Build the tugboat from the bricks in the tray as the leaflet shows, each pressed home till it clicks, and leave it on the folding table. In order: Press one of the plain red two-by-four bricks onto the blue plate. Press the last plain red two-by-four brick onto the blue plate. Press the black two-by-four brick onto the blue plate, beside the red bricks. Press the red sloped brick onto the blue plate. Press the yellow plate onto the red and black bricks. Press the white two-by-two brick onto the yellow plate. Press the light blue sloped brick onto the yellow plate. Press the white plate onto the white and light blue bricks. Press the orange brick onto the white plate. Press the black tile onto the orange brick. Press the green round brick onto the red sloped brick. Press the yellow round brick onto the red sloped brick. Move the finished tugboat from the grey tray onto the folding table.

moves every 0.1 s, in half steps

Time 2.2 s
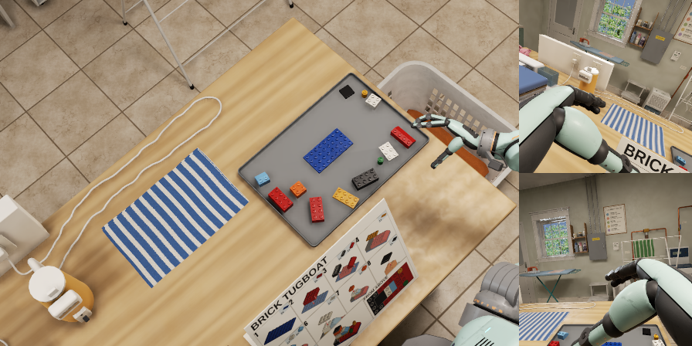C567 R570852409414547480460463584081t513490603i518589604m503590605e663873351 L474847297510546588599497490081t513510603i518411604m503411605e476873200

R501496498 L501498498
L502498501498502499500
L503502512494510498500
L506510532484520498500e480466513
R500498497 L508516550475530497500e467438521
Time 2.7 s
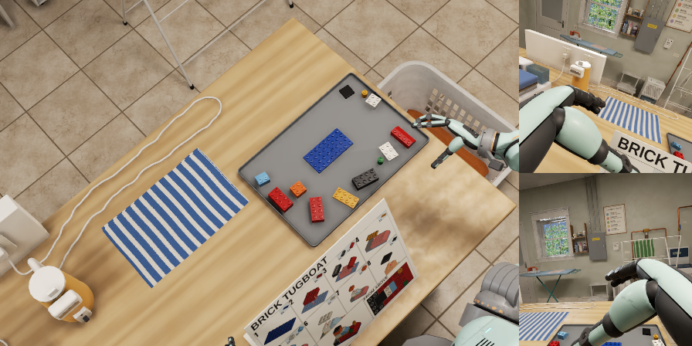C567 R570852409414547480460463584081t513490603i518589604m503590605e663873351 L475849302520554582598494480081t513510603i518411604m503411605e474869202

L506514559469538492500e463420527
L500506560468542489500e463402533
L488488553472540487500e469384529
L472464544482532484500e479376525
L454436536493520485500e491372518
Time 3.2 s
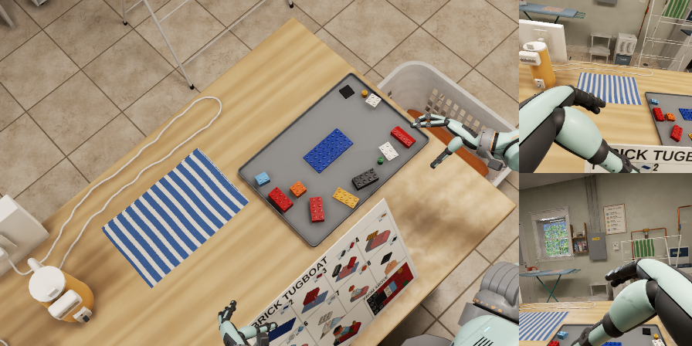C567 R570852409414547480460463584081t513490603i518589604m503590605e663873351 L472847317552565555584475451081t513510603i518411604m503410605e465841210

L438410526504510488500e502380514
Re500500500 L428390516515500493500e511390506
L428384506521494498500e517404500
L438394499523492499500e518428496
L455418494519492501500e515452493
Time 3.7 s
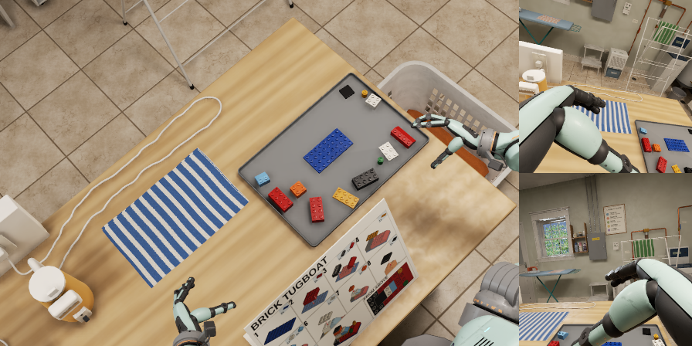C567 R570852409414547480460463584081t513490603i518589604m503590605e663873351 L454819321554554564583478449081t513510603i518411604m503410605e468814212

L475452494510494503500e509474494
hold
L500496497
hold
hold
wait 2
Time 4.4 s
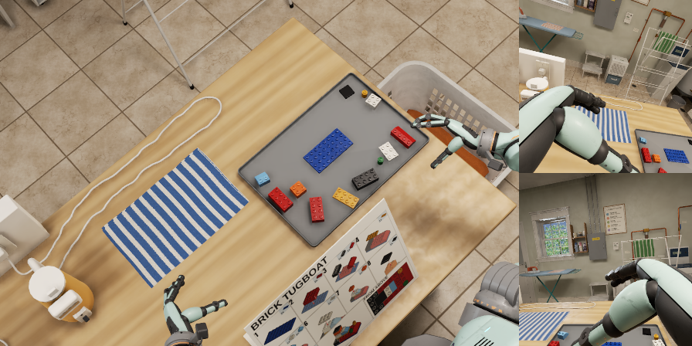C567 R570852409414547480460463584081t513490603i518589604m503590605e663873351 L452815321552553567584481450081t513510603i518411604m503410605e469810211

L502494494
L502494494
L504494495
L502496497
hold
hold
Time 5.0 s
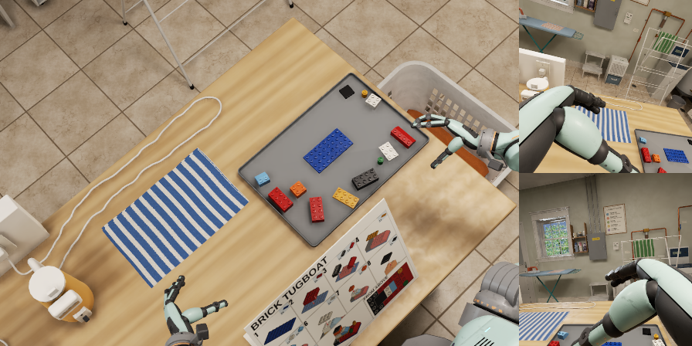C567 R570852409414547480460463584081t513490603i518589604m503590605e663873351 L452815320552553567584481450081t513510603i518411604m503410605e469810211

B499498501
B495490504
B490478508
B484466513
L519492512 B480457517
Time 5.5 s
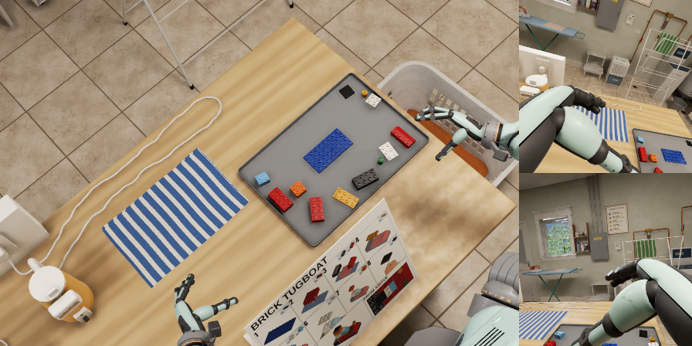C567 R575851415415548477457463582081t513490603i518589604m503590605e668874359 L459815323550552569586480452081t513510603i518411604m503410605e479810214

B477450519
L506496505500500500500 B475447520
B475447520
B478452518
B481459515
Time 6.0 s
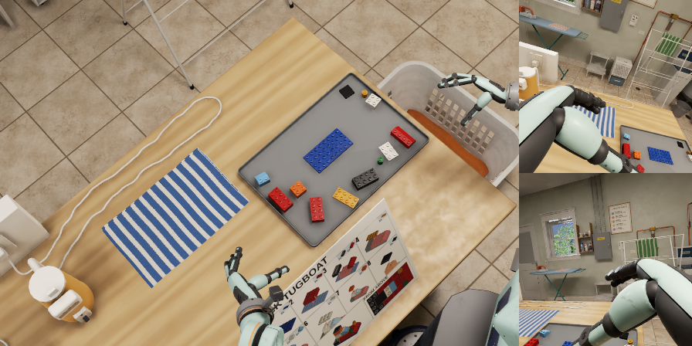C567 R590852436416547471452463579081t513490603i518589604m503590605e686873385 L482814336545553572589481459081t513510603i518411604m503410605e507810227

B485469512
B491480508
hold
hold
hold
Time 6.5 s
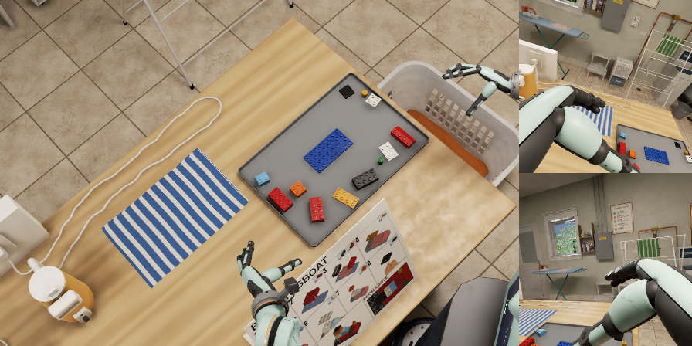C567 R592852440417547469450463578081t513490603i518589604m503590605e691873394 L486815337544552573590481460081t513510603i518411604m503410605e517810230

hold
hold
hold
hold
hold
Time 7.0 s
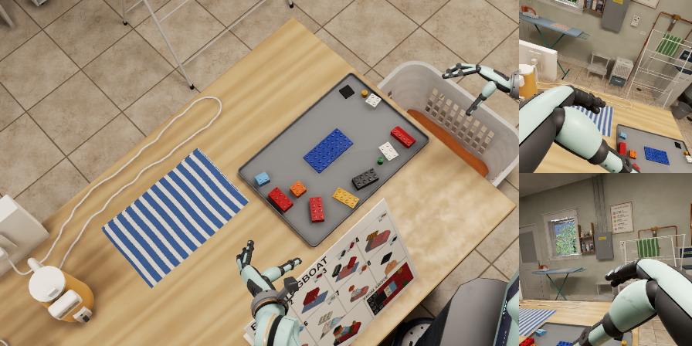C567 R592852441417547469450463578081t513490603i518589604m503590605e691873394 L486815338544553573590481460081t513510603i518411604m503410605e516810231

hold
hold
R500498497 L500500497
R503510500e503504500 L503510500e493522504
R503524500e504514498 L503524500e486550503
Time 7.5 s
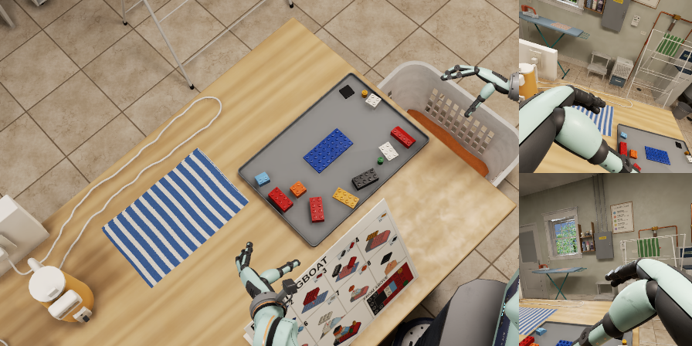C567 R592854440417547469450463578081t513490603i518589604m503590605e691874394 L486817338544553573590480460081t513510603i518411604m503410605e516812231

R499538499e503528497 L499542499e482566505
R497546497500500500500e500538494 L497550497e482568502
R500552497e497546492 L500554497e483570500
R501546496e496544493 L501546496501500499500e483562500
R503538497500500500500e496540493 L504536496e486556500
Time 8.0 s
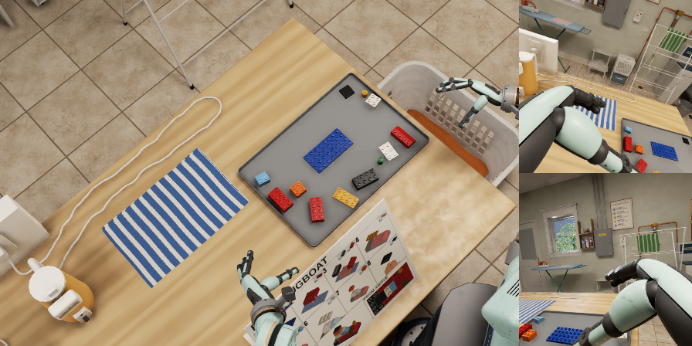C567 R591868440417547469450463578081t513490603i518589604m503590605e691884392 L485832338544552573590480461081t513510603i518411604m503410605e511831231

R504530498e496534496 L506526497e487546502
R506522497e497530497 L506520497e489540503
R504512496e499522499 L504510496e490532504
R503498497e499510501 L504496496e494514503
Re500504500 L504494496500500503500
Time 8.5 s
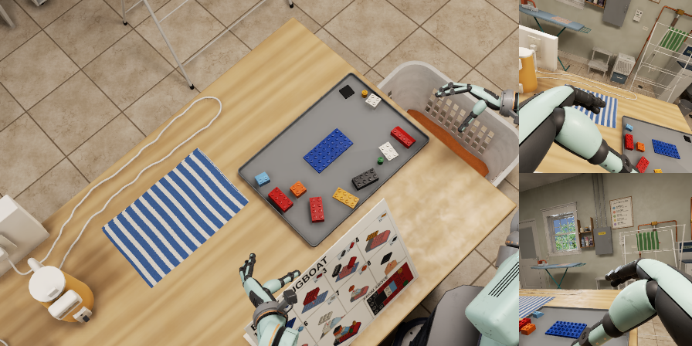C567 R592873441418548469450463578081t513490603i518589604m503590605e690891391 L485836338544552573590480460081t513510603i518411604m503410605e508840232

hold
L503498497500500500500
L501500499
R497500497501498501500
R487506496503494500500
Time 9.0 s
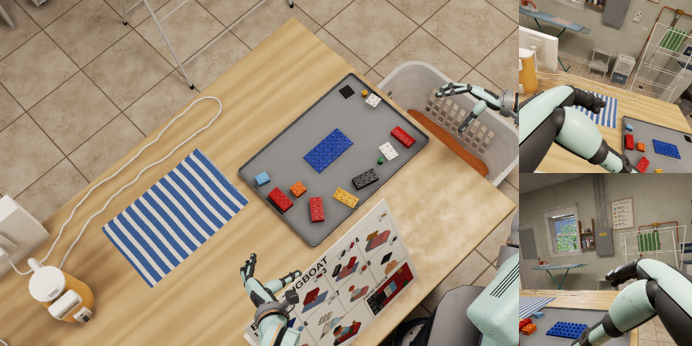C567 R591873440418547469449462577081t513490603i518589604m503590605e690892392 L486836338543553573590481461081t513510603i518411604m503410605e508840232

R470514491506488500500
R449522481508478500500e468518536
R427530472514470500500e454520550
R407534461523462500500e435528562
R391536449530452501500e417526572
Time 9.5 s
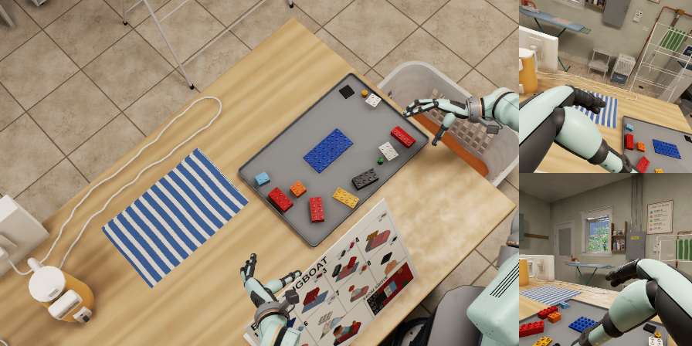C567 R572882432429553454430453554081t513490603i518589604m503590605e678898403 L486836338543553573590481461081t513510603i518411604m503410605e508840232

R381534436538446501500e404516580
R380532423545442502500e393504580
R385528415554438505500e384490577
R395524416562438507500e383470573
R409524424568438507500e384454566
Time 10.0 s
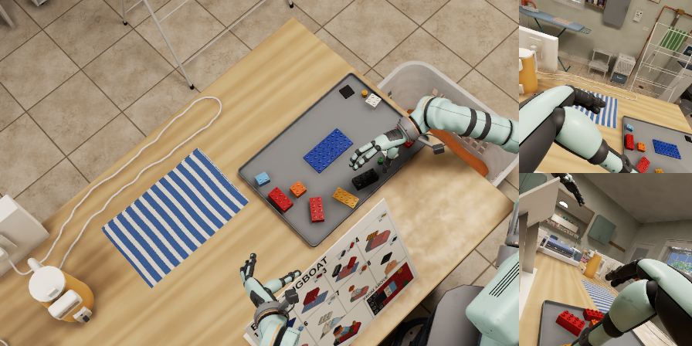C567 R541892411455576452421441480081t513490603i518589604m503590605e649897424 L486836338543553573590481461081t513510603i518411604m503410605e508840231

R424520441571440510500e391440556
R438516460572444511500e403428546
R453512483570450511500e419420536
R465506505567454511500e435418527
R476500522561460511500e449420518
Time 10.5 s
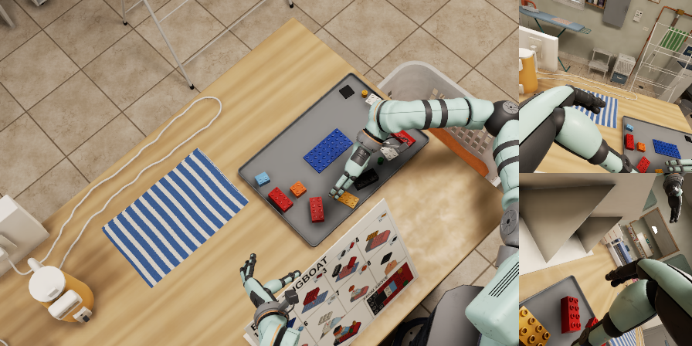C567 R526897408462592489454471416081t513490603i518589604m503590605e624877436 L486836338543553573590481461081t513510603i518411604m503410605e509840231

R487494534553466509500e463426512
R492488540544474506500e475438506
R497488538537480505500e483450503
R501486531527484504500e490462502
R502490521517490502500e492478500
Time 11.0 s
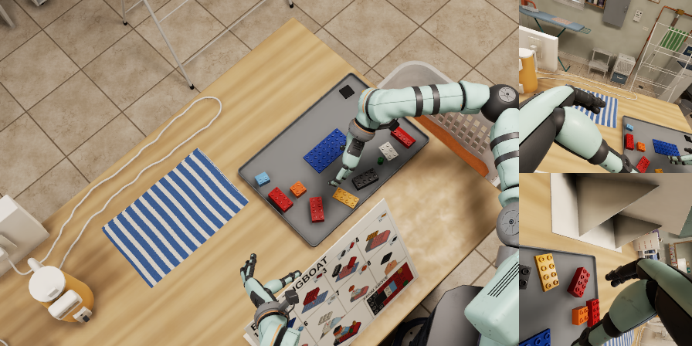C567 R524895419457590513474501403081t513490603i518589604m503590605e619861438 L486836338543553573590481461081t513510603i518411604m503410605e508840231

R500492511510496501500
hold
hold
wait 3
R503496497
R504494496
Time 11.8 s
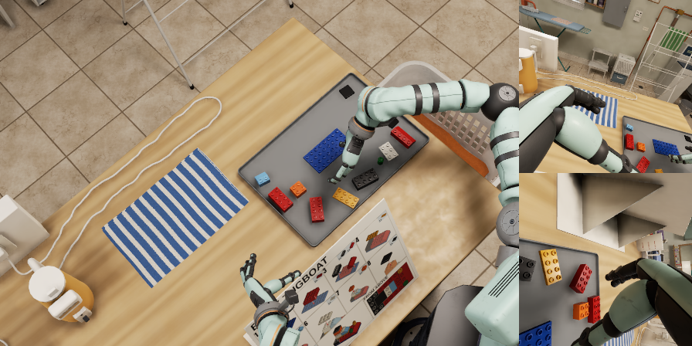C567 R524895420457589515475504403081t513490603i518589604m503590605e619859437 L486836338543553573590481460081t513510603i518411604m503410605e508840231

R504494496
hold
hold
R488494480499492501500t500501500i500499500m500499500
R477496461499482501500t500505501i500495501m500495500
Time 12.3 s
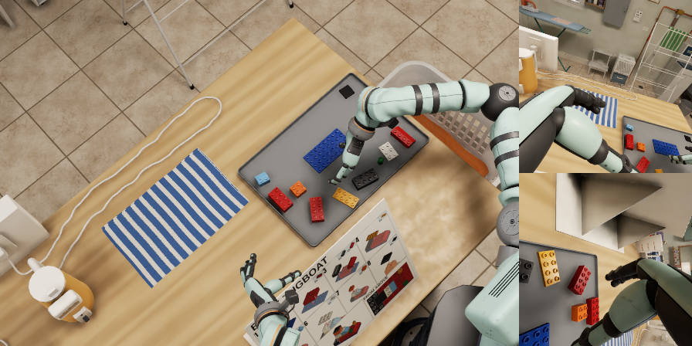C567 R523894418456589513478503403081t513490603i518589604m503590605e617860437 L486836338543553573590481461081t513510603i518411604m503410605e508840231

R465520444499474501500t500504501i500495501
R455546434496470502500t500505501i500495501m500495500
R456558436496472502500t500504501m500499500
R465558444497476503500t500513502i500493501m500497500
R478550462497484503500t500502500i500499500m500499500
